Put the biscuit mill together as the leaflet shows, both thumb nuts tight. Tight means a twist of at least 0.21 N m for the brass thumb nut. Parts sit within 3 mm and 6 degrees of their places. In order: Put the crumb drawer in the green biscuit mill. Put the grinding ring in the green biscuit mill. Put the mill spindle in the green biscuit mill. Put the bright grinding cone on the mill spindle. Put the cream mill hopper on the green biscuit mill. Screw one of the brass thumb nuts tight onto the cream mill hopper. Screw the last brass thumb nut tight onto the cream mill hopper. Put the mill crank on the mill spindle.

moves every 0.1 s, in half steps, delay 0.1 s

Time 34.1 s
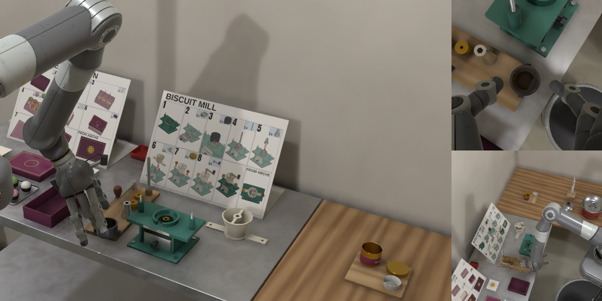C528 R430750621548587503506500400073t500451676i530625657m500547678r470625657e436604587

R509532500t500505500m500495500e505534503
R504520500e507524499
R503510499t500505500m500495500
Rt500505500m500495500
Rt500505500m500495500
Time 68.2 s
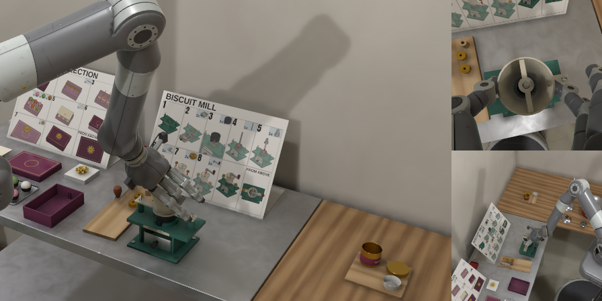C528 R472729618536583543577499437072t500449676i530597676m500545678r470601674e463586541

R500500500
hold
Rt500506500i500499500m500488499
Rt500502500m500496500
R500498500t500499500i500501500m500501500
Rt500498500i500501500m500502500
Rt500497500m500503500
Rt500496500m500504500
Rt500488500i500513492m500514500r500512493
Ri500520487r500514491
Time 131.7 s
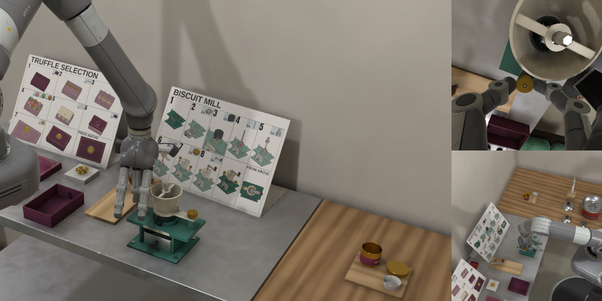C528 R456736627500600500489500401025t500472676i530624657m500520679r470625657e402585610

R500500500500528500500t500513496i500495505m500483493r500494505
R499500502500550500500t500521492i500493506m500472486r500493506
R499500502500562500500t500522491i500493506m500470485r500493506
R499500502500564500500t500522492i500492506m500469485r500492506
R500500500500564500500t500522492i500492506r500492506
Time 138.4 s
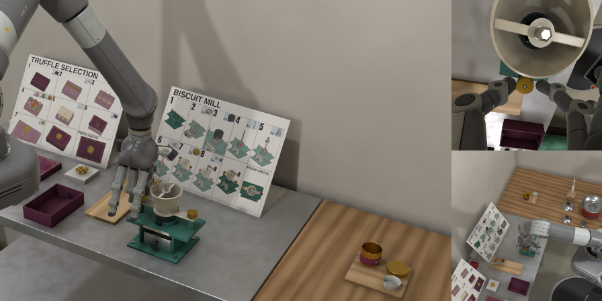C528 R456736628500600500476500403030t500471676i530607670m500525678r470610668e399587612

Rt500501500
hold
hold
R500500500t500501500i500517487m500497501r500514489
Rm500496500
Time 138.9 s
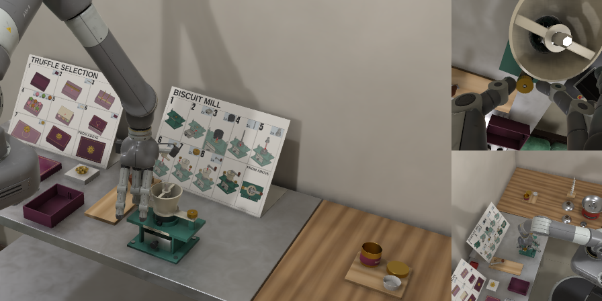C528 R456736627500600500489500401030t500471676i530608669m500525678r470611668e402585610

Rm500495500
Rm500494500r500505496
Rm500495500
Rm500499500
Rt500509497i500500501m500489495r500497503
Rt500517494i500497503m500478489r500493506
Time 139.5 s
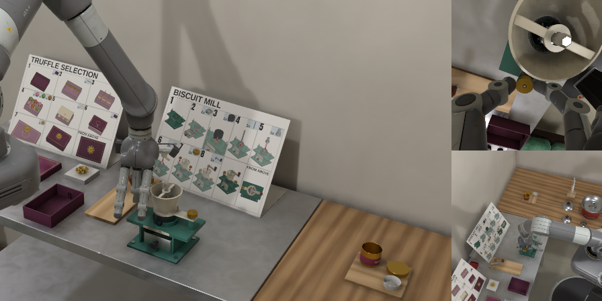C528 R456736627500600500488500401025t500471676i530624657m500520679r470625657e402586611

Rt500522492i500493506m500470485r500493506
Ri500493506r500492506
R500498500500502500500t500521492i500492506r500492506
R498498499500520500500i500492506r500492506
R497498501500540500500i500492506r500492505
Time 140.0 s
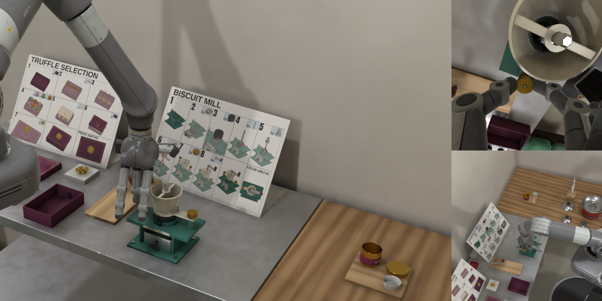C528 R456736627500600500486500401021t500474675i530616664m500518677r470614666e402586611

R497498501500550500500i500492505r500492505
R497498501500548500500i500492505r500492505
R495498502502530501500i500492505r500492505
Ri500492505r500493504
Ri500492504r500496502
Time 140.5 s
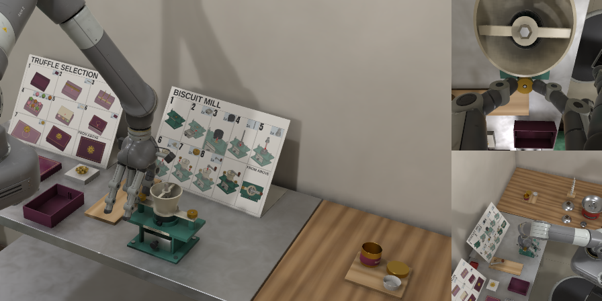C528 R456736627500600500453500412021t500474675i530604672m500518677r470602673e397589612

hold
R499500502500504500500i500496502r500498501
R499500502500518500500i500496501r500498501
R497498501500530500500
R497500501500538500500
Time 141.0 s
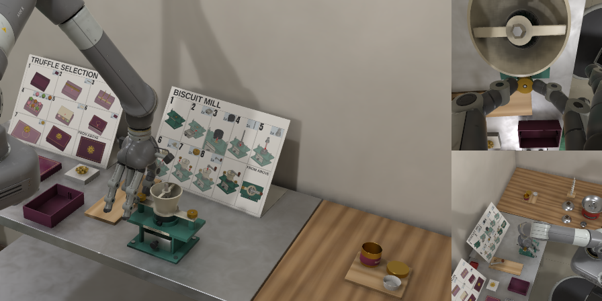C528 R455736628500600500442500418021t500474675i530594676m500518677r470598675e395590613

R500500500500538500500
R500498500500524500500
hold
hold
R505500496500516500500
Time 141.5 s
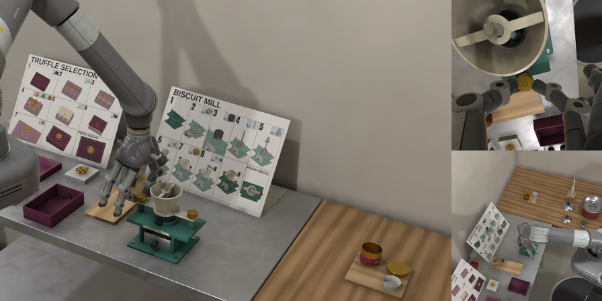C528 R455736628500600500429500430020t500474675i530594676m500518677r470598675e393591614

R505500496500530500500
R503500495500536500500
R503500495501536498500
R504498493501522498500
R504500493498508499500
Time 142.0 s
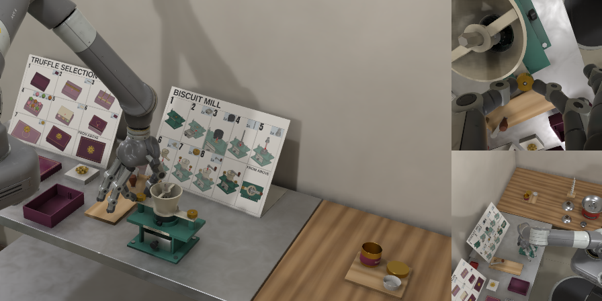C528 R455736629500600501413500451021t500474675i530594676m500518677r470598675e390593615

R504500493
hold
Rt500515495m500478491r500499500
R503498495t500505498m500492497
Rt500499500m500501500r500501500
R503498495t500498500m500502500r500501500
Rt500497500m500503500
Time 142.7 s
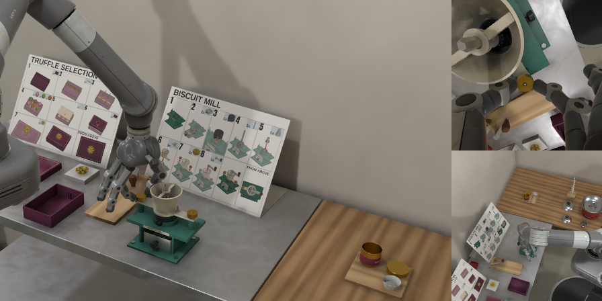C528 R455736628500600500412500452024t500473675i530594676m500520678r470598675e390594615

Rt500496500m500503500
Rt500495500i500513493m500508500r500513492
Ri500517491r500519488
R500496500t500500501i500522488r500520487
R500492500t500501500i500515491r500514489
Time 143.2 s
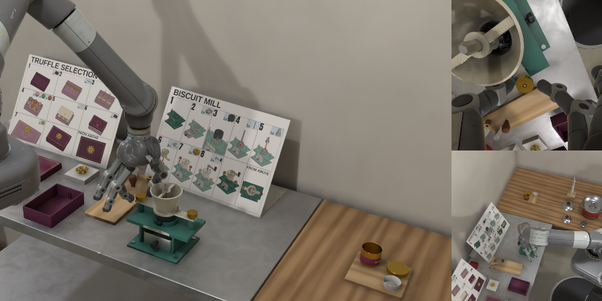C528 R455735628500600500412500452037t500467676i530610668m500528678r470614665e390593615

R500484500i500512491r500509492
R502476501500498500500i500508493
R500470509500494500500r500503497
R500468518500486500500r500506494
R499472533500476500500t500502500i500501499m500497500r500506495
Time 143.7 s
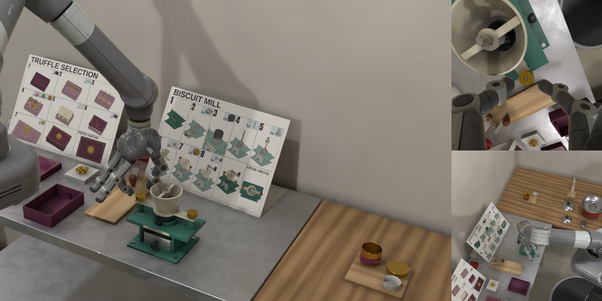C528 R455730629500600500414500449037t500469676i530623658m500529678r470618663e388590613

R500480545499466497500t500505499i500496504m500493498r500504496
R500494558499456497500t500502500i500501500m500498500r500506495
R500504572499448497500t500500501m500502501
R501510577499444497500t500498500r500503497
R500512579501442498500t500499500
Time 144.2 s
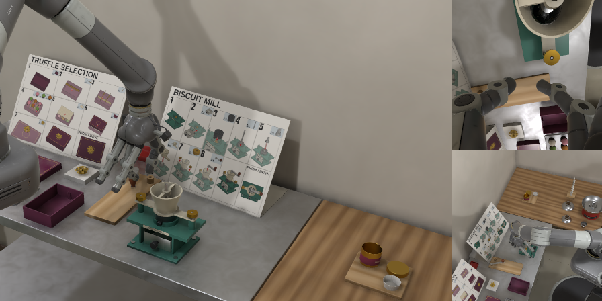C528 R455727645502600499441501419033t500471676i530623658m500526678r470625657e388590613

R499516580501442498500r500501499
R499516580500442496500
R499520580500440496500i500502498r500503497
R499520580502440496500r500503497
R500522579501442498500r500503497
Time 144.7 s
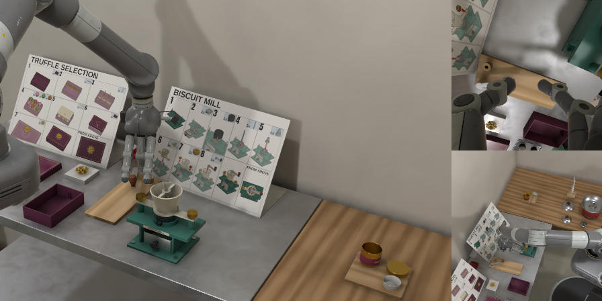C528 R455732667505600500494500400035t500470676i530623658m500528678r470622659e393599616

R500524579501442498500
R499528573502446496500r500505496
R499530564504454497500
R500528549503464499500r500503497
R502524537503474499500r500500499
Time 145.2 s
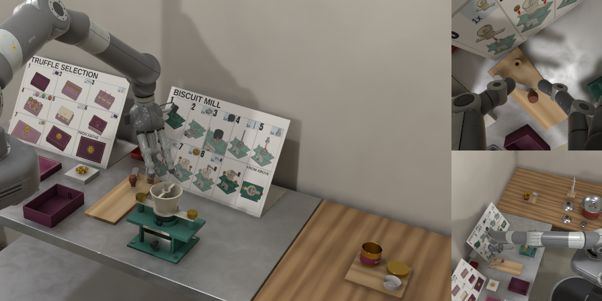C528 R455739687506600502544499410035t500470676i530623659m500528678r470625657e401615618

R501520525503482499500
R498516513
R501510503502498501500r500501500
Rr500500501
Rr500500501
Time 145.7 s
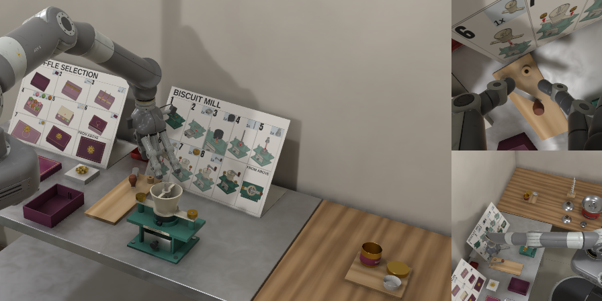C528 R455744691506600504554500416035t500470676i530623659m500528678r470626656e405623618

hold
hold
R500504500
R502512501500498500500
R502522501
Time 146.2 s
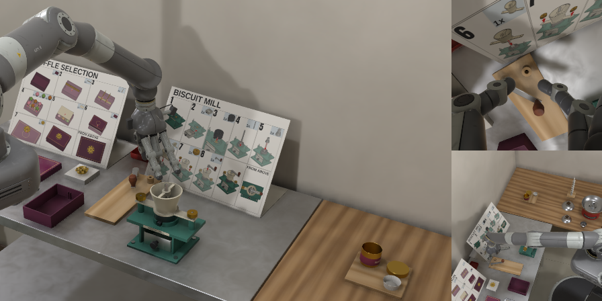C528 R455744691506600504554500416035t500470676i530623659m500528678r470624658e405623618

R502532501500498500500
R503540499
R503542499
R501540498
R500538500i500502498m500499500
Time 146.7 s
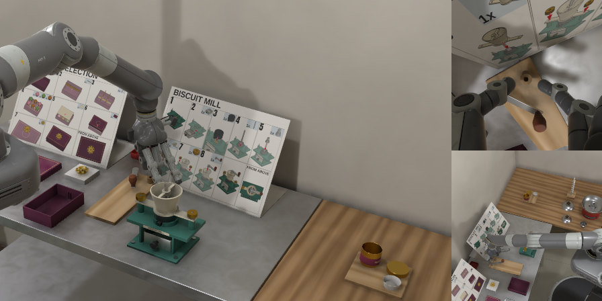C528 R456754691505600503555500416035t500470676i530623659m500528678r470623658e408632617

R500530500t500505500m500495500
R500520500
R500508500m500495500
R500502500t500504500m500494500
Rt500504500m500495500
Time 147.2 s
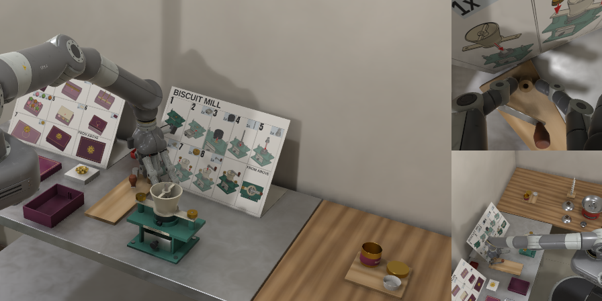C528 R456760691506600504555500416025t500474676i530622659m500523678r470623658e409639616

R500500500500498500500t500504500m500495500
Rt500504500m500494500
Rt500500501m500498499
Rt500505498i500501499m500491496r500499500
Rt500511496i500497502m500483493r500496504
Rt500514494i500493506m500478490r500492506
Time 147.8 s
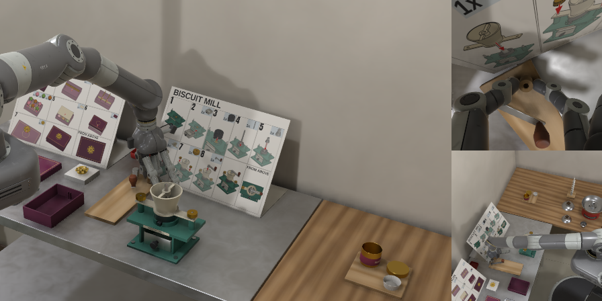C528 R456760691506600504556500417018t500477676i530622660m500518678r470623659e409639616

R502500496i500492506m500479491r500492506
R500500491t500514495i500494504m500479491r500492506
R499500484i500495503r500492505
R500500478500498500500i500493504r500492505
R500500473i500492505r500493505
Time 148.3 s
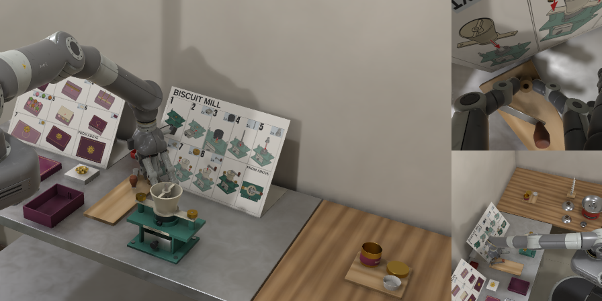C528 R456760690505600504556500417015t500479675i530611668m500517677r470611668e409636617

R501500471500498500500i500492505r500492505
R501500471i500493504r500494503
R498500472498498499500r500500499
R500500473498496499500r500500499
R501500471i500497501r500497501
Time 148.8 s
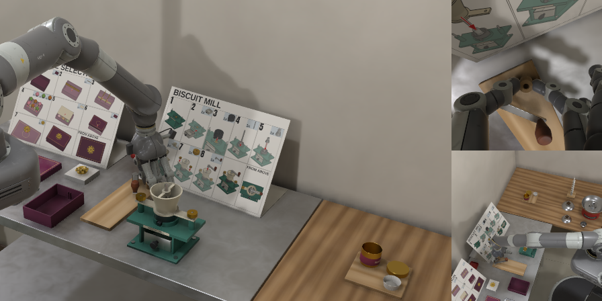C528 R456760682506600504557500418015t500479675i530600674m500517677r470601674e407628618

R501500471500498500500r500494503
R500500473500496500500i500497501r500493503
R501500476i500497501
R500500482e495492502
R499500488
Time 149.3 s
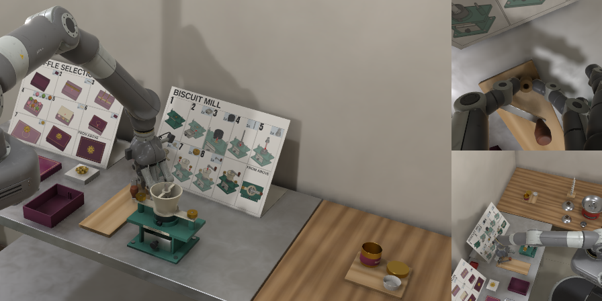C528 R456760675506600505560500420015t500479675i530596676m500517677r470595676e407622618

R500500496
hold
hold
R501498498t500510497m500485495
Rt500503499m500496499
Rt500499500m500501500
